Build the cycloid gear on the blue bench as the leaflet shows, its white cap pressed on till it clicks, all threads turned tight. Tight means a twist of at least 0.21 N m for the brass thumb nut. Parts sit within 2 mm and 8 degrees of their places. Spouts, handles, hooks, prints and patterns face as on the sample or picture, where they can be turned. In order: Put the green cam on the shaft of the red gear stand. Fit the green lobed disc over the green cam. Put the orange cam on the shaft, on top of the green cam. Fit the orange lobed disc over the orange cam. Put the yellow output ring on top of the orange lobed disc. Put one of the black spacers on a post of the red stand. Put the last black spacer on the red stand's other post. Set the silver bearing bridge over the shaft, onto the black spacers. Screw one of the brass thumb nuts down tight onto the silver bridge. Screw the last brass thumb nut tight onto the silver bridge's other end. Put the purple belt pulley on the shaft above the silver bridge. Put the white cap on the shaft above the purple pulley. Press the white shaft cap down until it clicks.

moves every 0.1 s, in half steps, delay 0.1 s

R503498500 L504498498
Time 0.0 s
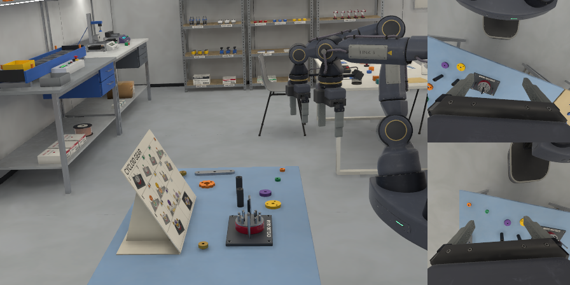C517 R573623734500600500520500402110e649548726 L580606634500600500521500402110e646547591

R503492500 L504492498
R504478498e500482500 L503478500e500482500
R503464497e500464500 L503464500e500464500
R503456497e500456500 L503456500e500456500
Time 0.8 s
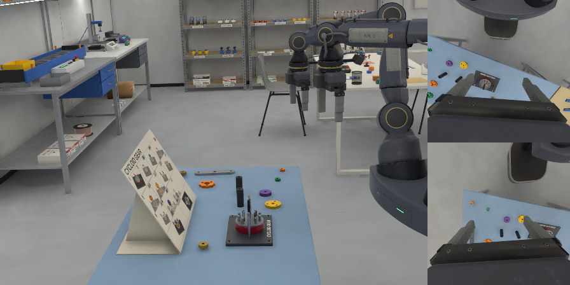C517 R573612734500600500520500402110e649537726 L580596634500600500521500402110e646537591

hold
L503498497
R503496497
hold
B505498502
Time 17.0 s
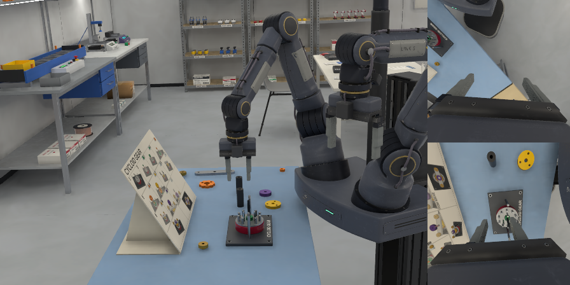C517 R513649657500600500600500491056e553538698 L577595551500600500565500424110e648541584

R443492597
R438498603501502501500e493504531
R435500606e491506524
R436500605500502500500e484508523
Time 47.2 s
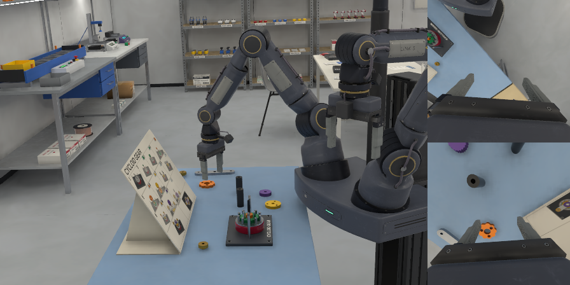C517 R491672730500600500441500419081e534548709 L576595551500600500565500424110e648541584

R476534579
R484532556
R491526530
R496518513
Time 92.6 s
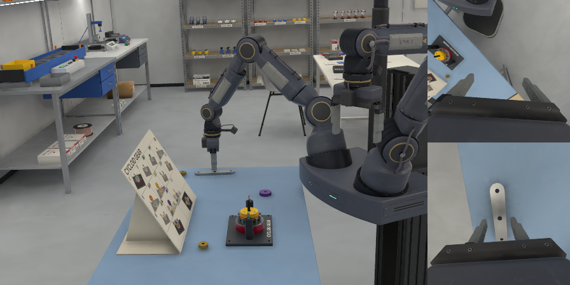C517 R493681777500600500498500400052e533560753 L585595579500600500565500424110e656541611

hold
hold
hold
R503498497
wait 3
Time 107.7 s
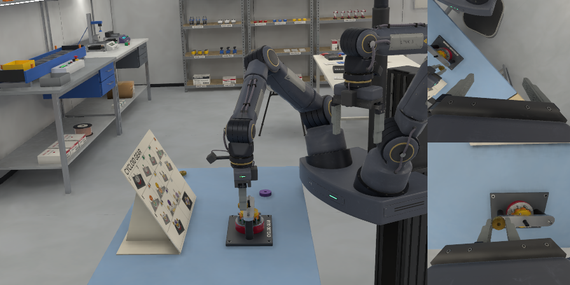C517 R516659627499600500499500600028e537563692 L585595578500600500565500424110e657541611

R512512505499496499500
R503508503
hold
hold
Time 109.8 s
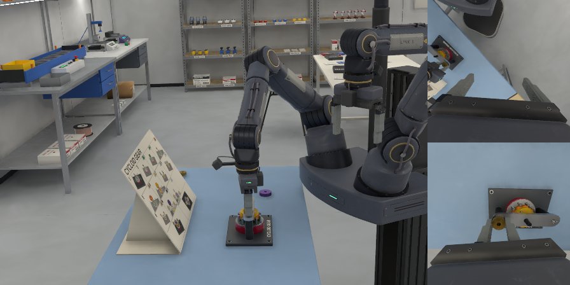C517 R519665627499600500498500600028e538564691 L585595578500600500565500424110e657541611

R500500503500602500500
R500500503500614500500
R502500504500616500500
R502500504500616500500
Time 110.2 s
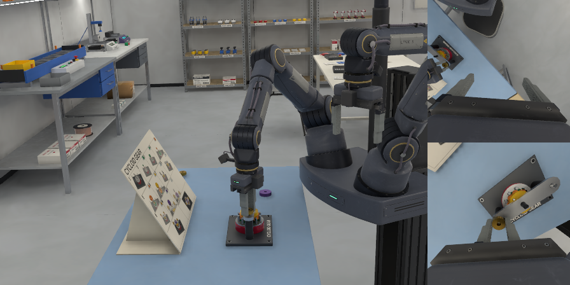C517 R519665627500600500567500574028e543562688 L585595578500600500565500424110e657541611

R502500504500616500500
R502500504500614500500e537494472
R502500504500612500500
R502500504500616500500
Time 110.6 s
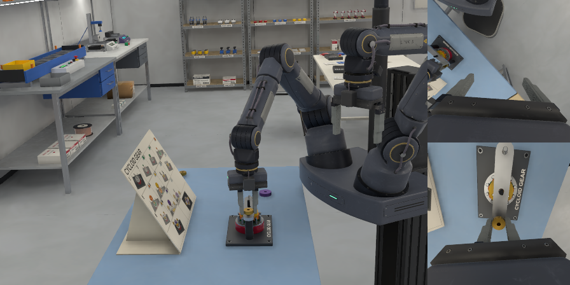C517 R519665627500600500600500498028e550560683 L585595578500600500565500424110e657541611

R500500503500616500500
R500500503500616500500
R500500503500616500500
R500500503500616500500
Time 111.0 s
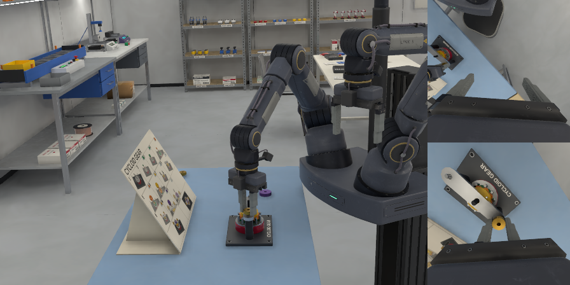C517 R519665627500600500563500422028e557560678 L585595578500600500565500424110e657541611

R500500503500616500500
R500500503500614500500
R500500503500616500500e538514470
R500500503500616500500
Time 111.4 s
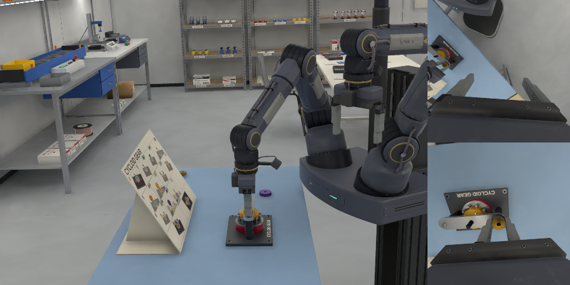C517 R519665627500600500481500402028e564561673 L585595578500600500565500424110e656541611

R500500503500616500500
R500500503500614500500
R500500503500610500500
R500500503501590501500
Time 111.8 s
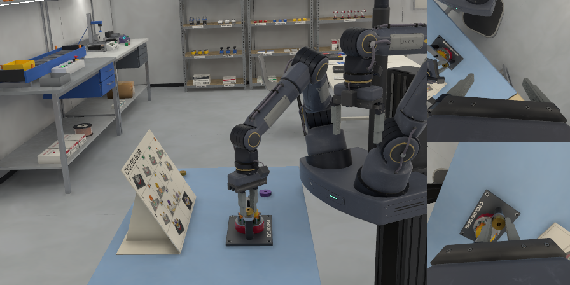C517 R519665627500600499418500442028e572564667 L585595578500600500565500424110e656541611

R500500503500566500500
R500500503500536500500
hold
hold
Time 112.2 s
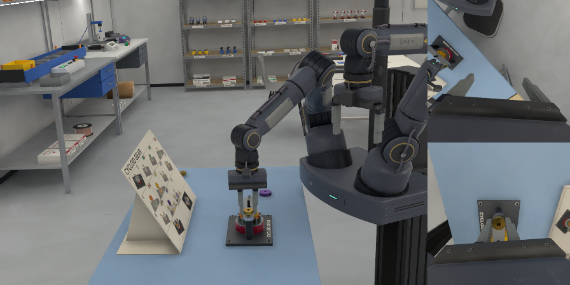C517 R519665627500600499400500500028e576566664 L585595578500600500565500424110e656541611

R500500503500500500510
R500500503500500500508
hold
hold
hold
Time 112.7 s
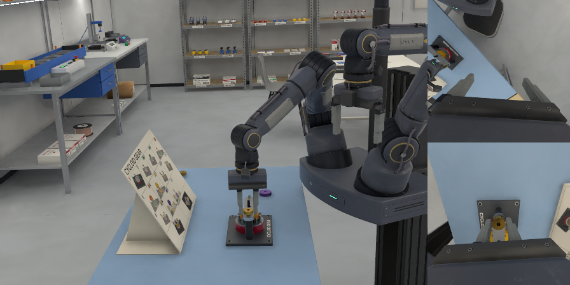C517 R519665627500600499400500501036e576566664 L585595578500600500565500424110e656541611

hold
R503498503500494500500
R503498503500476500500
R501500501500452500500
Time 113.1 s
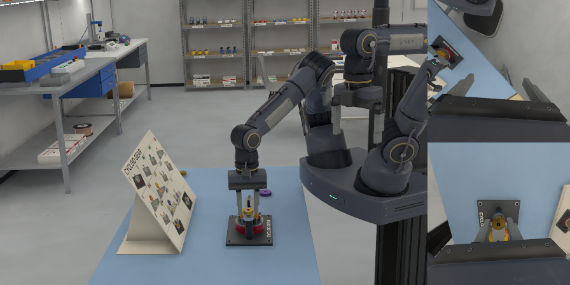C517 R519665627500600500400500499036e576566664 L585595578500600500565500424110e656541611

R500500503500422500500e482492511
R500498503500400500500
R501498501500390500500
R500498503500388500500
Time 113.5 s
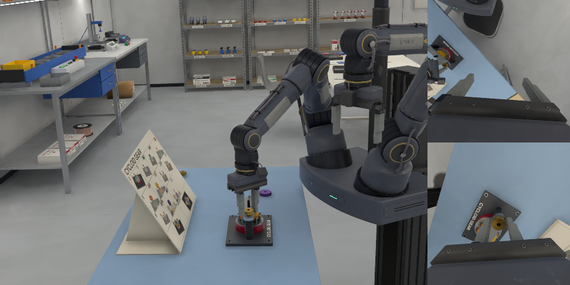C517 R519665627500600500421500439036e572564667 L585595578500600500565500424110e657541611

R500498503500388500500
R503498503500388500500
R503498503499388499500
R500498503499390499500
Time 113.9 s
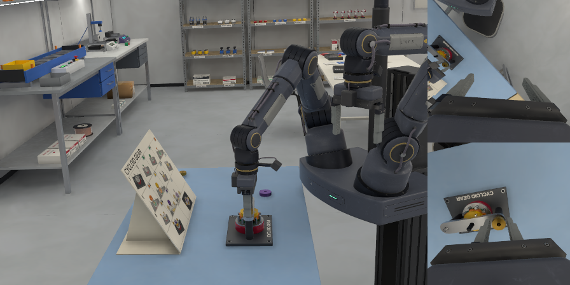C517 R519665627500600500493500400036e565561672 L585595578500600500565500424110e657541611

R500498503500388500500
R501500501500386500500
R501498501500390500500e472500518
R500498503500388500500
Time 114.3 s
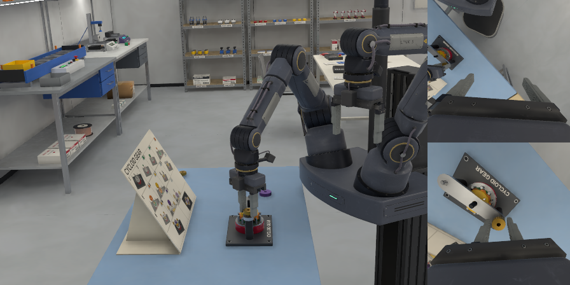C517 R519665627501600500570500428036e556560678 L585595578500600500565500424110e657541611

R502498504500386500500
R502500504500388500500
R500498503500388500500
R501498501500390500500
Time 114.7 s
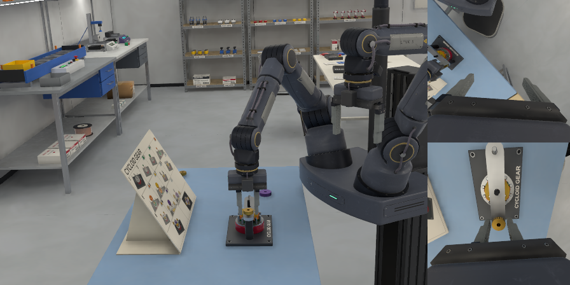C517 R519665627500600501600500505036e550560682 L585595578500600500565500424110e657541611

R501498501499386499500
R502500504499390499500
R500500503500388500500
R500498503500388500500e477512514
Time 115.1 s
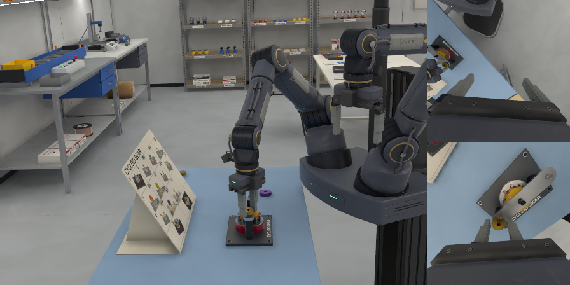C517 R519665627500600500570500571036e542562688 L585595578500600500565500424110e657541611

R501498501500388500500
R501498501499390501500
R502500504499386499500
R502500504499392499500
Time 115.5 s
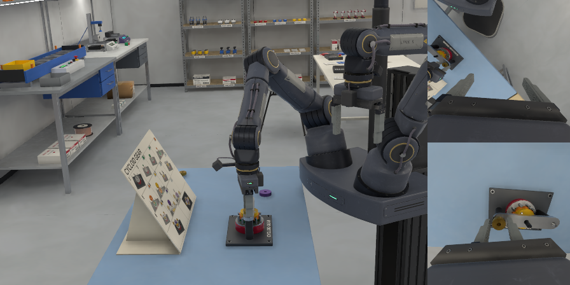C517 R519665627499600500493500600036e537565691 L585595578500600500565500424110e657541611

R500500503500410500500
R501498501500436500482
R501498501500466500500
hold
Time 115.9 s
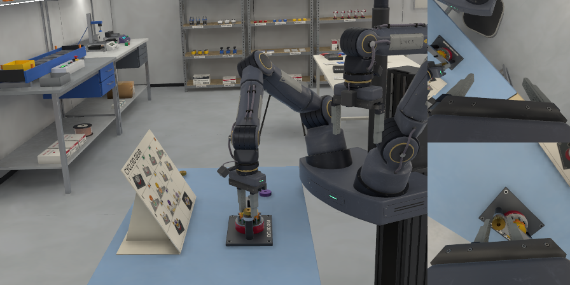C517 R519665627500600500431500572034e532568694 L585595578500600500565500424110e657541611

hold
R500498503499504501500
R500498503499524501500
R500498503500548500500
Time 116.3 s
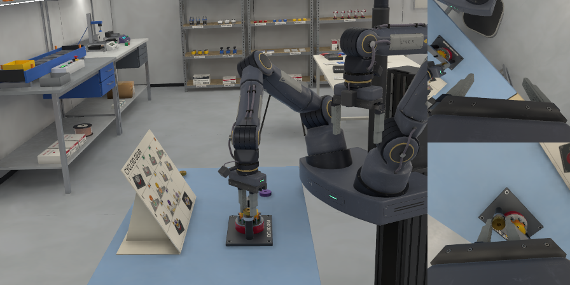C517 R519665627500600500430500572028e532568695 L585595578500600500565500424110e657541611

R500498503500576500500
R500498503500600500500
R500498503500612500500
R502498504500612500500
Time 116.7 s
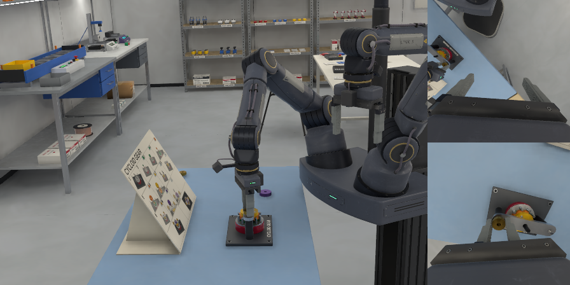C517 R519665627500600500477500597028e535566692 L585595578500600500565500424110e657541611

R502498504500614500500
R502498504500612500500
R502500504501614501500e536488473
R500500503501614501500
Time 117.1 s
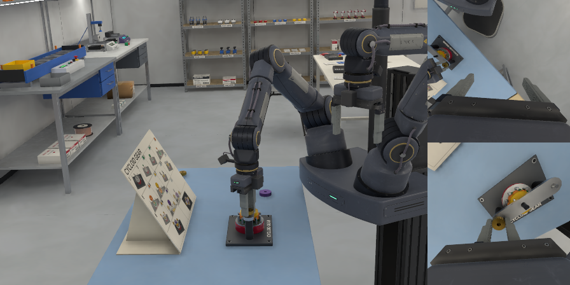C517 R519665627500600500566500575028e541563689 L585595578500600500565500424110e657541611

R500500503500614500500
R500500503500612500500
R500500503500610500500
R500500503500612500500
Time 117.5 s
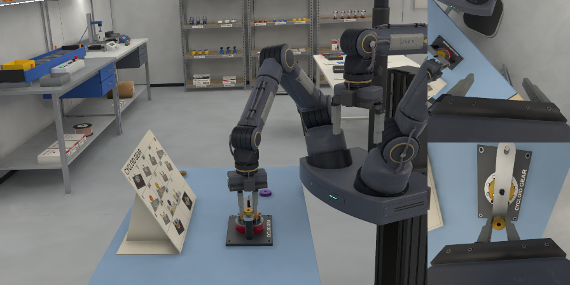C517 R519665627500600500600500501028e548561684 L585595578500600500565500424110e657541611

R500500503500614500500
R500500503500610500500
R500500503500614500500e540502471
R500500503500614500500
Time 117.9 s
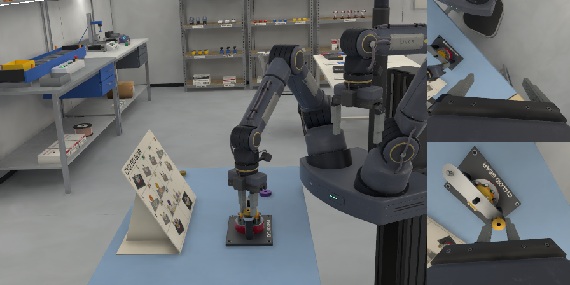C517 R519665627500600500567500426028e555560679 L585595578500600500565500424110e656541611

R500500503500614500500
R500500503500614500500
R500500503500612500500
R500500503500614500500
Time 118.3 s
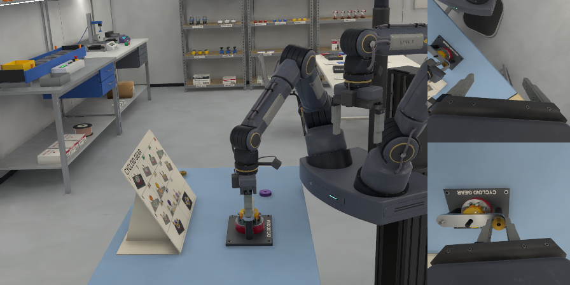C517 R519665627500600500499500400028e563561673 L585595578500600500565500424110e656541611

R500500503500614500500
R500500503500612500500
R500500503500610500500
R500498503500608500500e537520472
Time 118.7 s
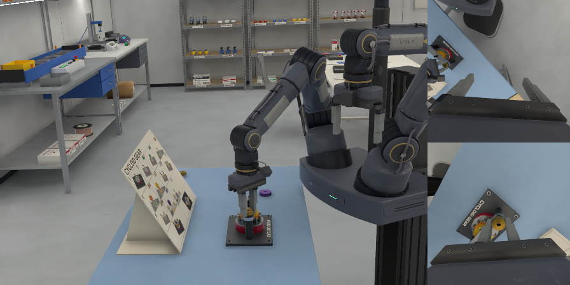C517 R519665627500600499424500435028e570563668 L585595578500600500565500424110e656541611

R500498503501588501500
R500498503501562501500
R500498503500536500500
hold
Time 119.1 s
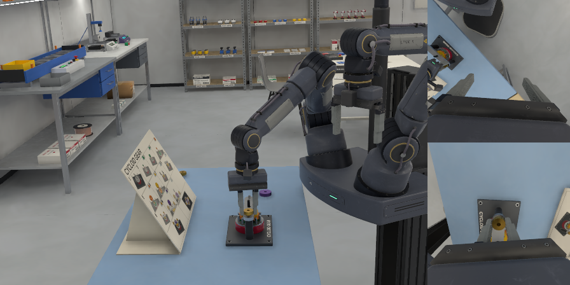C517 R519665627500600500400500498028e576567664 L585595578500600500565500424110e656541611

hold
R500498503500498500510
R500498503500500500508
R500498503500500500500
hold
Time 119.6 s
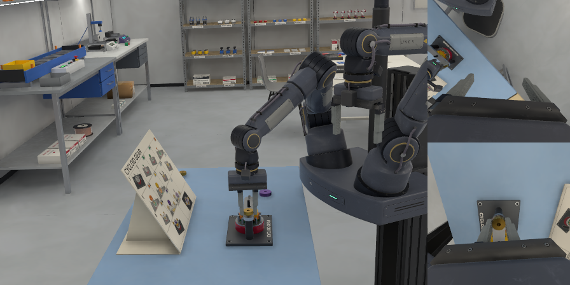C517 R519665627500600500400500501028e576567663 L585595578500600500565500424110e656541611

hold
hold
R503500503500496500500
R503500503500476500500
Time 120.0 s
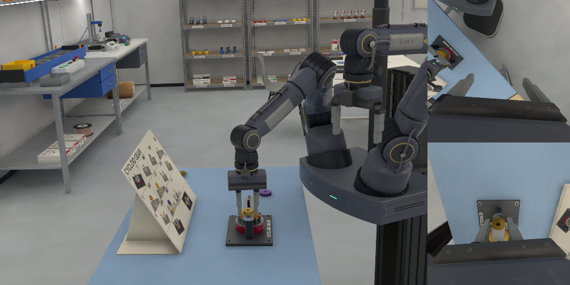C517 R519665627500600500400500500036e576567663 L585595578500600500565500424110e656541611

R501498501500452500500
R500498503500422500500
R500498503500400500500
R502498504500388500500
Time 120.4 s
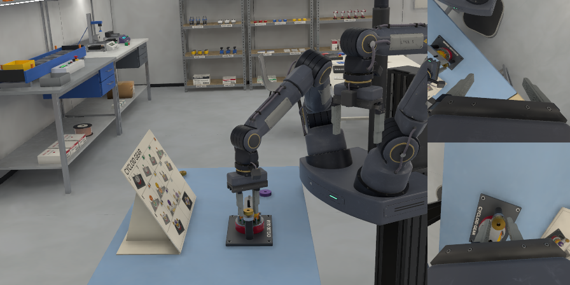C517 R519665627500600500410500457036e574565665 L585595578500600500565500424110e657541611

R501498501499388499500
R501498501499390499500
R500498503500386500500
R502498504500388500500
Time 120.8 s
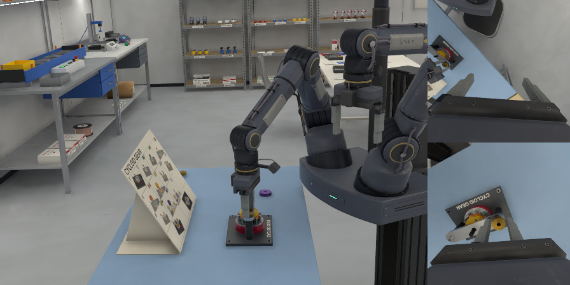C517 R519665627501600500473500404036e566562671 L585595578500600500565500424110e657541611

R501500501500388500500e471496520
R501498501500388500500
R503498503500388500500
R500498503500390500500
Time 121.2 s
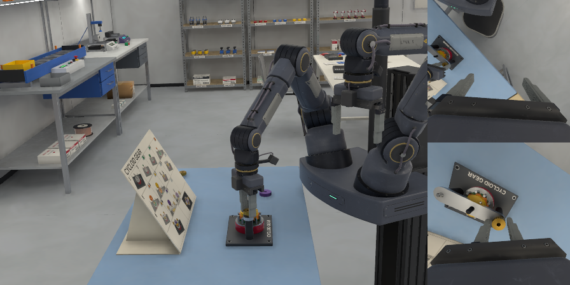C517 R519665627500600500554500416036e559560676 L585595578500600500565500424110e657541611

R500500503500390500500
R500500503500388500500
R503498503500390500500
R503498503500390500500
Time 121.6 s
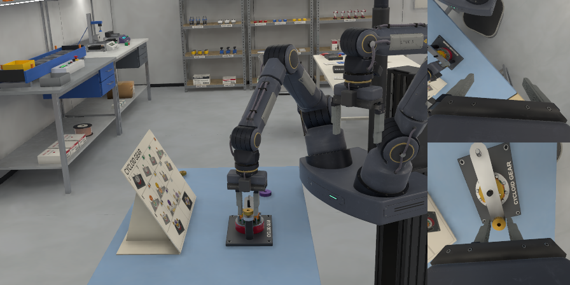C517 R519665627500600501599500485036e551560681 L585595578500600500565500424110e657541611

R500498503500388500500e472506518
R500498503500388500500
R501498501500388500500
R502500504500388500500
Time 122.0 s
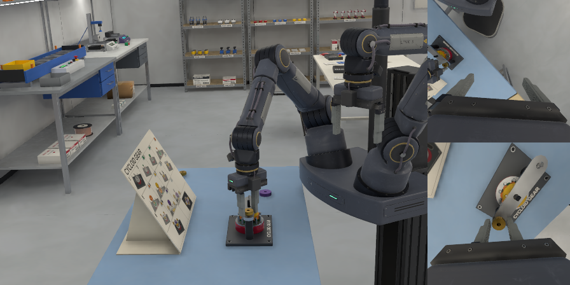C517 R519665627499600501584500555036e545561686 L585595578500600500565500424110e657541611

R500500503500386500500
R501498501500386500500
R501498501500388500500
R503500503500388500500
